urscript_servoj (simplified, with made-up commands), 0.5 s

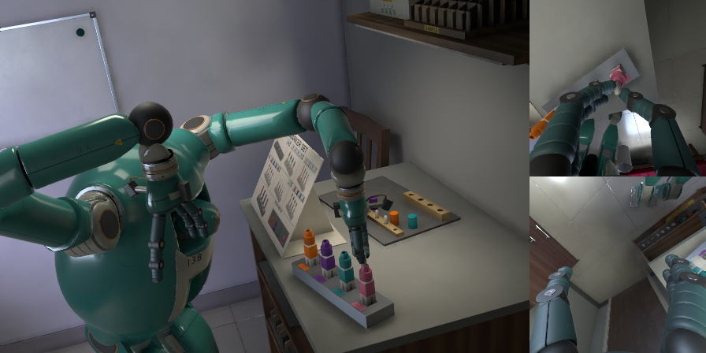R joints 29 125 19 119 135 -96 -47, 307 -314 346, 0 0 -100, 0 100 0, 126, tips 0 -75 146, 12 74 147, -12 74 147. L joints 114 37 -82 80 -82 87 -8, 535 23 159, 4 3 -100, 27 -96 -2, 8, tips 0 10 145, 12 -10 146, -12 -21 146. Torso joints 442. Base. Camera 861 -1082 832, -40 84 -37, 92 37 -14
right: servoj([0.5118, 2.1825, 0.3364, 2.0815, 2.3511, -1.6762, -0.8181])
right: rq_move(0)
right: set_thumb([0.000, -0.075, 0.146])
right: set_index([0.012, 0.074, 0.147])
right: set_middle([-0.012, 0.074, 0.147])
left: servoj([1.9820, 0.6470, -1.4365, 1.3879, -1.4295, 1.5129, -0.1457])
left: rq_move(238)
left: set_thumb([0.000, 0.010, 0.145])
left: set_index([0.012, -0.010, 0.146])
left: set_middle([-0.012, -0.021, 0.146])
set_torso([0.442])
set_base([0.000, 0.000, 0.0000])

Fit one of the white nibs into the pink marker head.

right: servoj([0.5134, 2.1821, 0.3366, 2.0814, 2.3513, -1.6774, -0.8174])
left: servoj([1.9806, 0.6470, -1.4373, 1.3887, -1.4296, 1.5124, -0.1459])
left: rq_move(220)
left: set_thumb([0.000, 0.015, 0.145])
left: set_index([0.012, -0.015, 0.146])
left: set_middle([-0.012, -0.026, 0.146])
set_base([0.000, 0.000, 0.0001])
